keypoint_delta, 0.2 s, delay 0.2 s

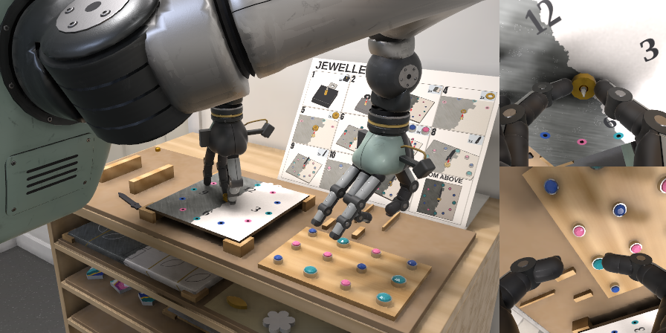R 200 373 722, -1 100 1, -88 0 -48, 31, tips 0 -25 129, 23 102 129, 0 24 131, -23 102 129. L -46 410 913, 0 100 -1, 34 -1 -94, 18, tips 0 20 145, 23 -78 145, 0 -16 146, -23 -78 145. Base. Camera 465, 0 36 93, 100 1 0

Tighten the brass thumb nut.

R500500500496500498504500502t500500501i500500500m500500500r500500500 L501500500478500514521500486t500487495i500500500m500517493r500500500 B500500500
